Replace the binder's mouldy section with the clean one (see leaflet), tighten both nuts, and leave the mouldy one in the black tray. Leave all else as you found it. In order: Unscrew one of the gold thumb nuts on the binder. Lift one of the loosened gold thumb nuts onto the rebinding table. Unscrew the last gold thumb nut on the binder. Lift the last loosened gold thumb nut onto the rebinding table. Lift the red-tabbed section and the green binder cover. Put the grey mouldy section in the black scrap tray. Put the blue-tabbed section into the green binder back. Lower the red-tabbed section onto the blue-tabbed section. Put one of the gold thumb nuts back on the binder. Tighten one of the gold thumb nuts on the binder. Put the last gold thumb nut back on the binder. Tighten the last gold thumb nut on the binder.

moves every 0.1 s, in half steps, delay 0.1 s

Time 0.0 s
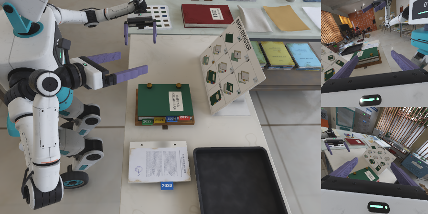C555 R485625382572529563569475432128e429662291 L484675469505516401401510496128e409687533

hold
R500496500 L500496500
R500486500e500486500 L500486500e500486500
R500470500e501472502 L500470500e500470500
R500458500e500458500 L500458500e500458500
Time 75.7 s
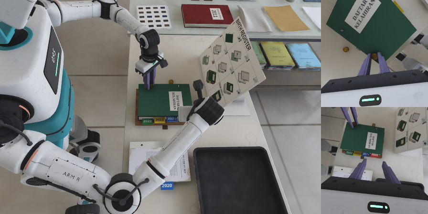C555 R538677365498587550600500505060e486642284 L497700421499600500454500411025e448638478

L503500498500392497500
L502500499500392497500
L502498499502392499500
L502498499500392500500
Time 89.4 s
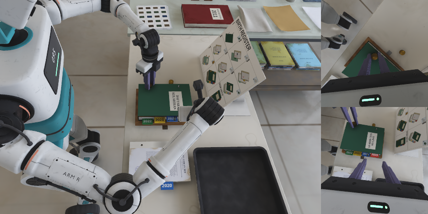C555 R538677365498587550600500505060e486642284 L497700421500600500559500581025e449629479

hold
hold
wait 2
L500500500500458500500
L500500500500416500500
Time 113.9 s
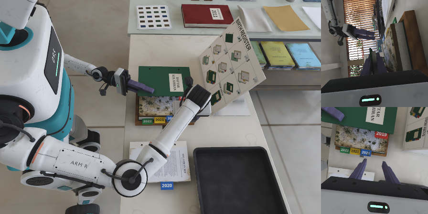C555 R533694373499596530600500505060e488644295 L501691409592501462498600499016e370679466

R469512522496500501500 L496498592e519426602
R469512522497500500500 L496498592e523420594
R466512521497500500500 L496498592e522420580
R474510515497500500500 L496498592e519422566
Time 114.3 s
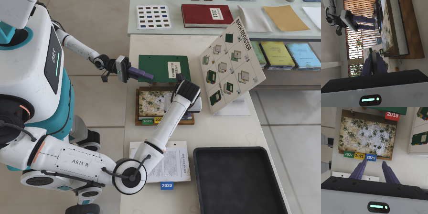C555 R526697378499596527600500505060e487647298 L500691429592501462499600499016e374662486

R488504507 L497496594e518428552
L499496570e513450533
L499496531e505478513
hold
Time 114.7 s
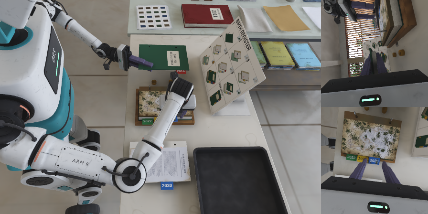C555 R524698379499597526600500504060e487647298 L500691445592501462499600499016e377651494

hold
hold
hold
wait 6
R500522503
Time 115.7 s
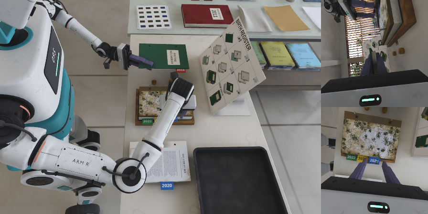C555 R524698379499597526600500504060e487647298 L500691445592501462499600499016e377651494

R499544508
R498544507
R498528504
R499514506
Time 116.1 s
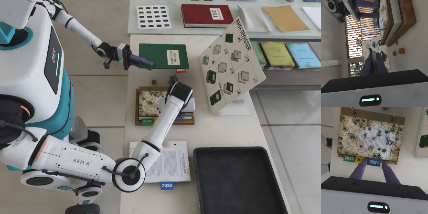C555 R524705380499597526600500504060e486650299 L500691445592501462499600499016e377651494

R499506506
hold
R500500500
R500500500500500500460
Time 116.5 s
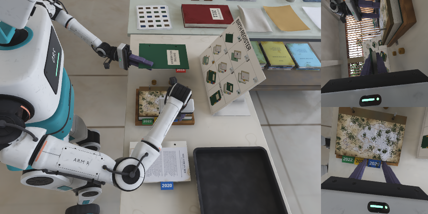C555 R524707381499597526600500504060e485650300 L500691445592501462499600499016e377651494

R500500500500498500460
R500500500500498500460
R500498500500500500500
R500498500500502500490
R500500500500500500490
R500500500500500500490
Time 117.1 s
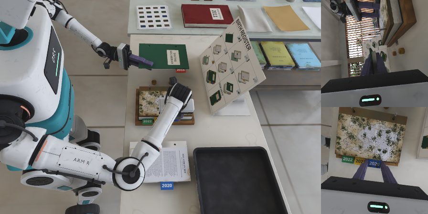C555 R524707381499597526600500505048e485650300 L500691445592501462499600499016e377651494

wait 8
R499494498
R499486498
R502472499
R501462502
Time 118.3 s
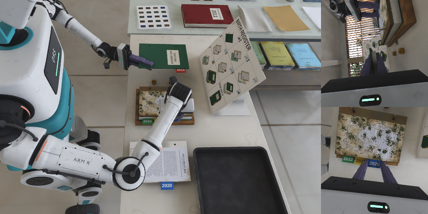C555 R523706381499597525600500505048e486649300 L500691445592501462499600499016e377651494

R500456500
R497456500
R500458500
R500462500
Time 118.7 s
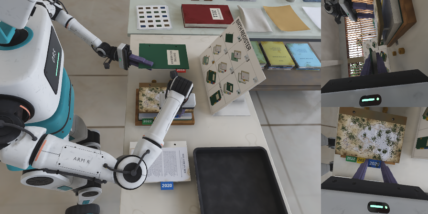C555 R523698381499597525600500505048e487646300 L500691445592501462499600499016e377651494

R498476501
R498488501503500500500
hold
R500498500
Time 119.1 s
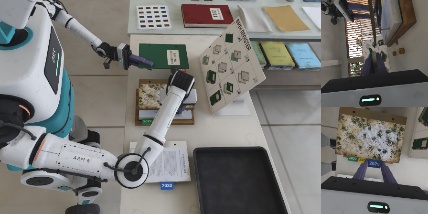C555 R523693381499597525600500505048e488644300 L500691445592501462499600499016e377651494

hold
hold
R500498500503500500500
hold
hold
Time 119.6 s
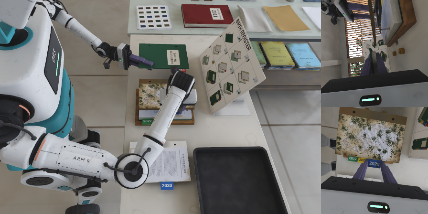C555 R524693381499597526600500505048e488644300 L500691445592501462499600499016e377651494

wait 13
R501498469503506500500
R502498438503514500500
R505498435502516503500
R506500452502512503500e489508466
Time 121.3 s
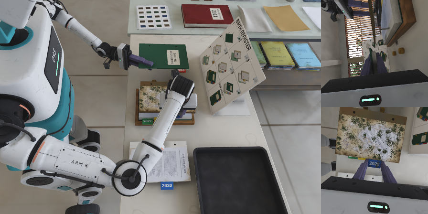C555 R524693374501597526600499500048e487645294 L500691445592501462499600499016e377651494

R509500460501514502500
R514500456500520500500
R520500454502524499500
R523500452503526500500
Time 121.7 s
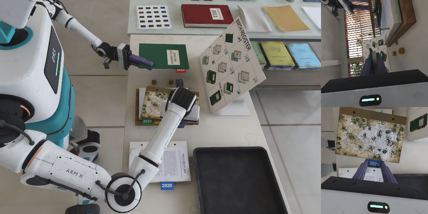C555 R527693363504597526599500485048e484646284 L500691445592501462499600499016e377651494

R526502449501530502500
R531502448501536502500
R533502449502538499500
R533502451502536499500
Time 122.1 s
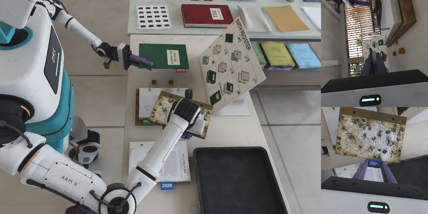C555 R532694353508597524594501465048e482646279 L500691445592501462499600499016e377651494

R531502455502532499500
R528502458502530499500
R528502461503530500500
R526502462503530500500
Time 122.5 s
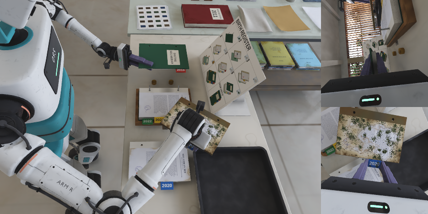C555 R540695342515597521580500440048e479646274 L500691445592501462499600499016e377651494

R528502461502528499500
R526500459500528497500
R526500459502530499500
R526500462502530499500
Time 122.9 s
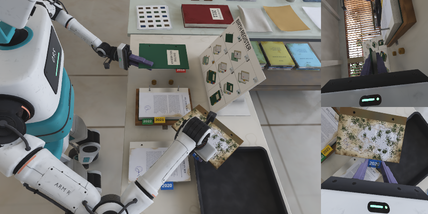C555 R545696334519597517566500425048e478645272 L500691445592501462499600499016e377651494

R528502461502530499500
R528502461502528499500
R526500459502528499500
R526500459500530497500
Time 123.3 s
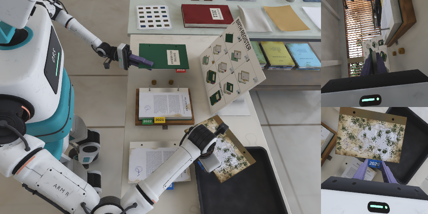C555 R552697325522597512545501411048e478645271 L500691445592501462499600499016e377651494

R526500459500532497500
R528502458502532499500
R530504457502532499500
R528506455500530497500
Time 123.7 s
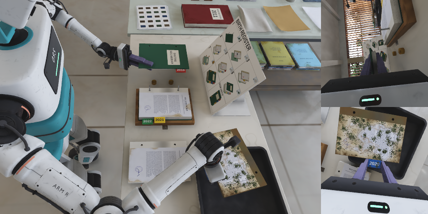C555 R557697316524597507525501403048e478644271 L500691445592501462499600499016e377651494

R524506463500524497500
R518508471500516497500
R512516480500508497500
R508520484
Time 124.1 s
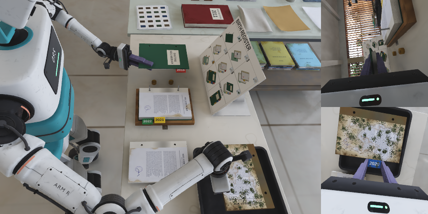C555 R563700308525597502506501400048e479644272 L500691445592501462499600499016e377651494

R504512492
R500502497
R500498500500502497500
hold
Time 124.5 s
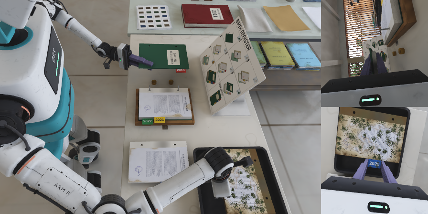C555 R563703306525597502505501400048e479645272 L500691445592501462499600499016e377651494

hold
hold
hold
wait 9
R502516496
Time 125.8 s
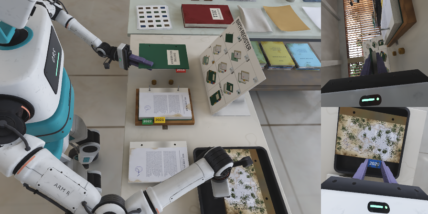C555 R563703306525597502504501400048e479645272 L500691445592501462499600499016e377651494

R504534492500498497500
R502548493
R503546498
R500540500
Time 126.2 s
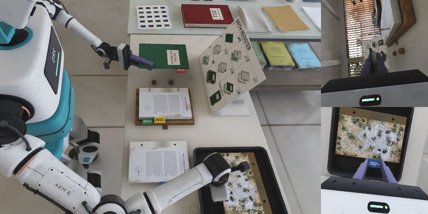C555 R564712305526597502505501400048e478648273 L500691445592501462499600499016e377651494

R500528500
R499518498
R499512498499500498512
R500506500
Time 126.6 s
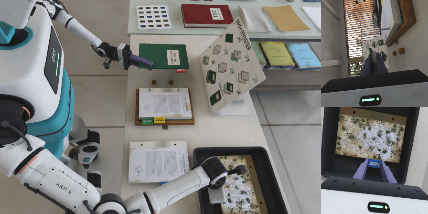C555 R564717305526596502505501400048e477649274 L500691445592501462499600499016e377651494

R499504498498500501500
hold
hold
hold
hold
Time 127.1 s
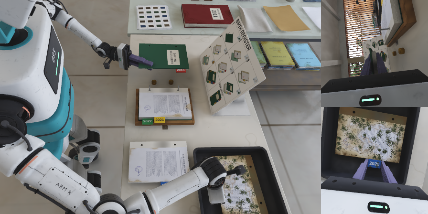C555 R564718305527596502505501400048e477650274 L500691445592501462499600499016e377651494

hold
hold
hold
hold
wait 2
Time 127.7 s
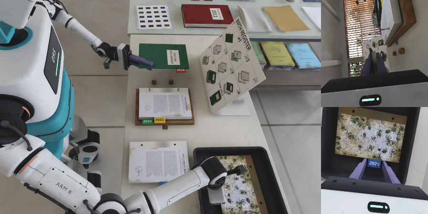C555 R564718305526597501505500400060e477650274 L500691445592501462499600499016e377651494

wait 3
R501468502500492500500
R500436503500484500500
R497428500500482500500
R491440502500480500504e499486486
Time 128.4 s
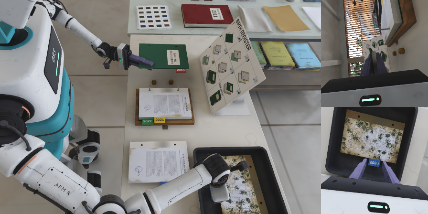C555 R564707305526597504515500401060e478646272 L500691445592501462499600499016e377651494

R483456501500476500500
R471468502500472500500
R460480504501468502500
R451490505501466502500
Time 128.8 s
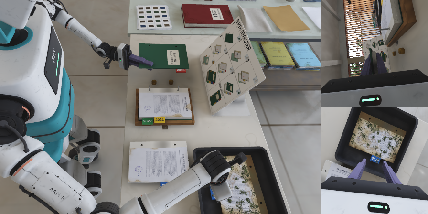C555 R559700306525596508532500405064e476644268 L500691445592501462499600499016e377651494

R447496503501466502500
R448498505500466500500
R448500505500466500500
R448498505500466503500
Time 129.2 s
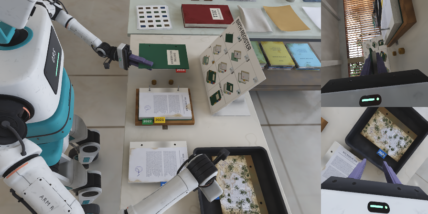C555 R548699307523596514555499417064e470644259 L500691445592501462499600499016e377651494

R450496504500466503500
R450498504501466502500
R448498502501466502500
R447498503501466502500
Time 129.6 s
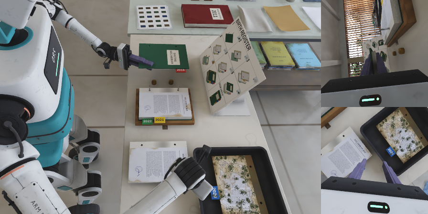C555 R535698308517597520577500436064e463642252 L500691445592501462499600499016e377651494

R448498505500464500500
R448500505500464500500
R451502503501464502500
R458504502501464502500
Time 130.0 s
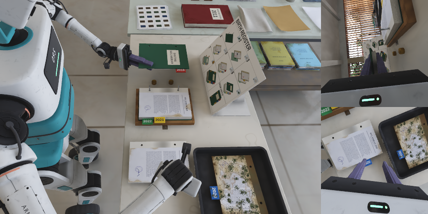C555 R524698309511597524591499459064e458640247 L500691445592501462499600499016e377651494

R468508502501466502500
R476510501498468501500
R483514501498468501500
R490516500501468502500
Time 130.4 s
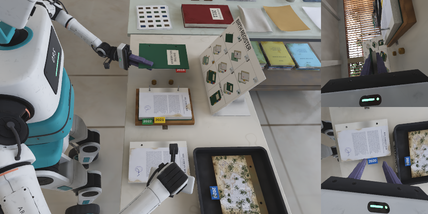C555 R519700309505597525598499481064e456639246 L500691445592501462499600499016e377651494

R494520499501468502500
R497518500500468500500
R500510500500480500500
hold
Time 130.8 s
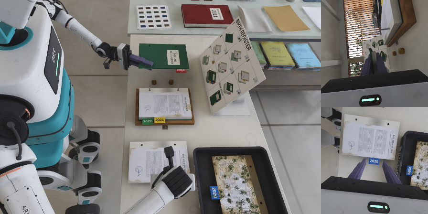C555 R518704309499597526600500504064e458641247 L500691445592501462499600499016e377651494

hold
hold
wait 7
R498522501
R498540501499500498500
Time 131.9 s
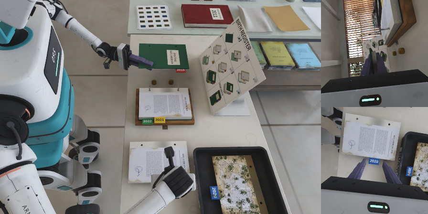C555 R518704309499597526600500505064e458641248 L500691445592501462499600499016e377651494

R498544501
R500534503
R500526503
R500518503
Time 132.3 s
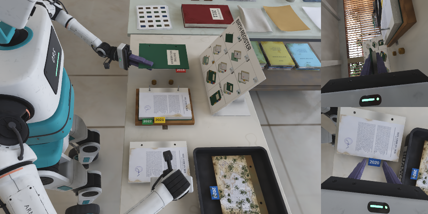C555 R518713310499597525600500505064e458644249 L500691445592501462499600499016e377651494

R498510504
R499502506
hold
hold
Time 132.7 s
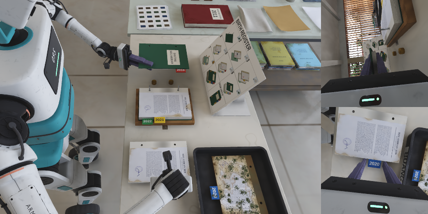C555 R518715311499597525600500505064e458645249 L500691445592501462499600499016e377651494

hold
R500500500500500500460
R500500500500500500460
R500500500500500500460
hold
R500500500500500500460
R500500500500500500490
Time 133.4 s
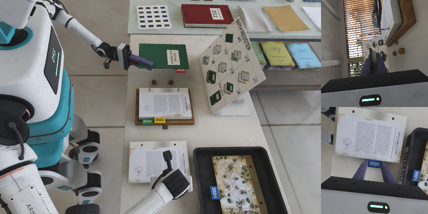C555 R518715311499597525600500505048e458645249 L500691445592501462499600499016e377651494

R500500500500500500490
R500500500500500500490
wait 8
R499494498
R499488498
R498476501
R500466503
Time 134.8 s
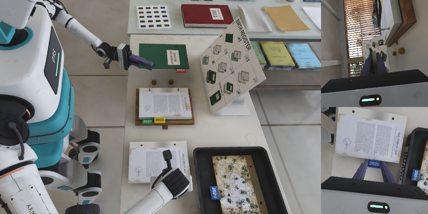C555 R518713311499597524600500505048e458644249 L500691445592501462499600499016e377651494

R501460502
R500464500
R498476501
hold
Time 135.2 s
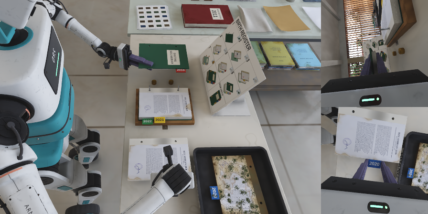C555 R518706311499597525600500505048e459642249 L500691445592501462499600499016e377651494

R500498500503500500500
hold
hold
hold
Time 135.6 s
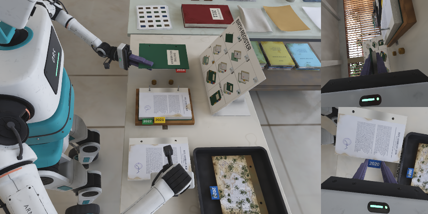C555 R518706311499597525600500505048e459642248 L500691445592501462499600499016e377651494

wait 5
R501472527503500500500
R505448555
R506440569
R503448569
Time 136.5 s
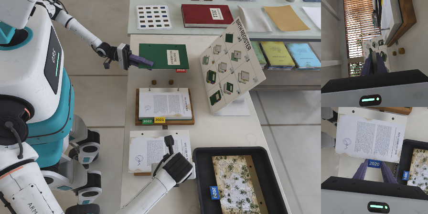C555 R519699318499597525600499505048e462642251 L500691445592501462499600499016e377651494

R505460572504500502500
R506472579
R507484583
R507492586
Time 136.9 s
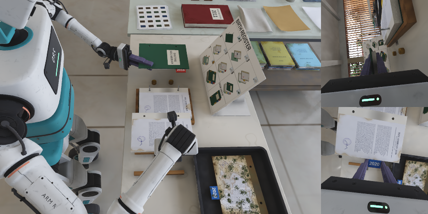C555 R520692335499597526600500504048e471644261 L500691445592501462499600499016e377651494

R505494588
R505496588
R508496588
R508498588
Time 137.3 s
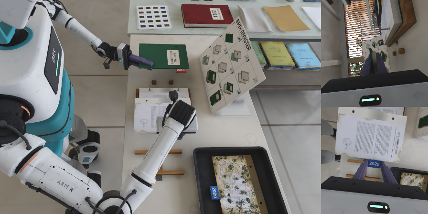C555 R521691353498597525600501504048e480646275 L500691445592501462499600499016e377651494

R508496588
R505498585
R505496578504500499500
R505500568
